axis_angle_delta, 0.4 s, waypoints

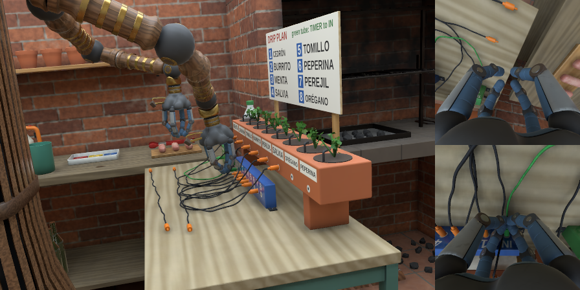R 651 165 41, 17 1 -99, 68 72 12, 1, tips 0 -11 177, 9 -1 176, 2 10 176, -10 -3 176. L 511 464 152, 0 0 -100, -91 41 0, 26, tips 0 22 179, 23 0 179, 0 -23 179, -23 0 179. Base. Camera 402 -1271 434, 15 97 -20, 98 -17 -9

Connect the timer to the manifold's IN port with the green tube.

right position: 1.3 -0.2 0.1; rotation: -0.02 -0.99 -0.13 3.0; gripper: 0.0; thumb: 0.0 2.4 -1.8; index: -3.3 0.1 -2.7; middle: -0.1 -3.4 -2.8; ring: 3.5 0.3 -2.8
left position: 0.0 0.0 0.0; gripper: 2.6; thumb: 0.0 0.0 0.0; index: 0.0 0.0 0.0; middle: 0.0 0.0 0.0; ring: -0.1 -0.1 0.0
base: 0.0 0.0 0.0
